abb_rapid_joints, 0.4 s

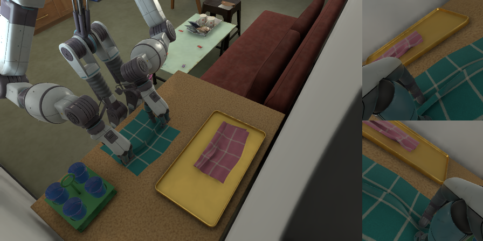R joints -6 30 17 119 29 -68 11, 464 -465 20, -4 1 -100, 99 -15 -5, 1, tips 22 43 151, 24 74 152, 9 54 90. L joints 43 2 -70 100 -4 -90 62, 496 -255 22, -4 0 -100, -99 15 4, 13, tips 22 -35 153, 23 -83 155, 8 -54 93. Torso joints 525. Base. Camera 898 -771 811, -31 56 -77, 89 46 -2
T_ROB_R: MoveAbsJ [-5.7,30.4,17.1,119.5,28.7,-67.9,11.2], vmax, fine, tool0;
T_ROB_R: g_MoveTo 0.5;
T_ROB_R: Set_thumb [22.1,43.0,150.7];
T_ROB_R: Set_index [24.2,74.4,152.2];
T_ROB_R: Set_middle [8.8,53.6,90.3];
T_ROB_L: MoveAbsJ [43.4,2.4,-69.7,100.2,-4.3,-90.5,62.2], vmax, fine, tool0;
T_ROB_L: g_MoveTo 12.8;
T_ROB_L: Set_thumb [21.6,-35.1,153.2];
T_ROB_L: Set_index [23.0,-82.5,155.3];
T_ROB_L: Set_middle [8.4,-54.2,93.3];
Set_torso [524.9];
Set_base [0.0,0.0,0.0];

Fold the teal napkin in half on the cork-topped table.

T_ROB_R: MoveAbsJ [-5.6,30.5,17.1,119.4,28.8,-68.1,11.2], vmax, fine, tool0;
T_ROB_R: g_MoveTo 0.0;
T_ROB_R: Set_thumb [23.6,62.1,145.0];
T_ROB_R: Set_index [27.1,56.1,146.6];
T_ROB_R: Set_middle [8.8,53.5,84.2];
T_ROB_L: MoveAbsJ [43.4,2.4,-69.6,100.0,-4.0,-90.5,62.0], vmax, fine, tool0;
T_ROB_L: g_MoveTo 0.0;
T_ROB_L: Set_thumb [23.7,-61.3,144.8];
T_ROB_L: Set_index [27.3,-55.1,146.2];
T_ROB_L: Set_middle [8.4,-53.7,88.4];
Set_base [-0.1,0.0,0.0];
